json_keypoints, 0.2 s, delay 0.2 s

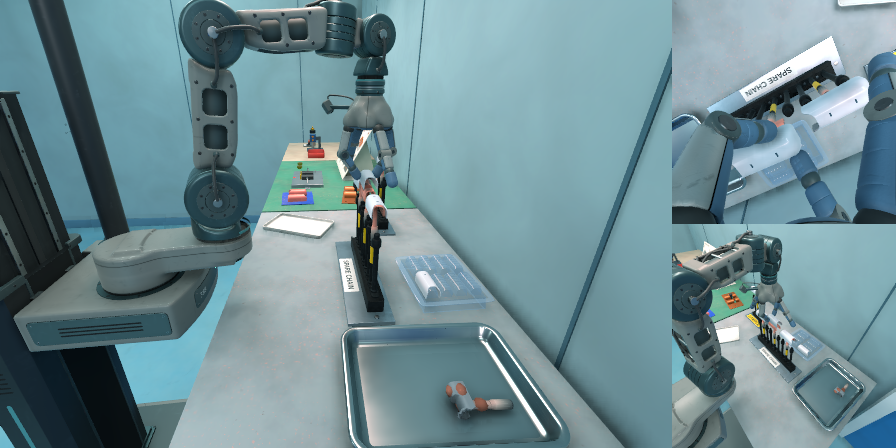R 535 92 260, 0 0 -100, 97 23 0, 26, tips 0 -23 157, 108 0 150, 0 23 157, -114 0 147. Base. Camera 381 -592 435, 11 91 -40, 99 -12 0
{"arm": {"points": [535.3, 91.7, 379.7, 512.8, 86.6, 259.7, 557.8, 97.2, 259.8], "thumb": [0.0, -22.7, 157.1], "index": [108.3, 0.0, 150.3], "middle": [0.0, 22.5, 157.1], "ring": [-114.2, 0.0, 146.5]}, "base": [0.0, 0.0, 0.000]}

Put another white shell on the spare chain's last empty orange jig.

{"arm": {"points": [536.4, 91.9, 372.2, 521.2, 88.5, 252.2, 551.6, 95.7, 252.2], "thumb": [0.0, -19.3, 155.8], "index": [107.9, 0.0, 150.5], "middle": [0.0, 17.3, 154.9], "ring": [-114.1, 0.0, 145.9]}}
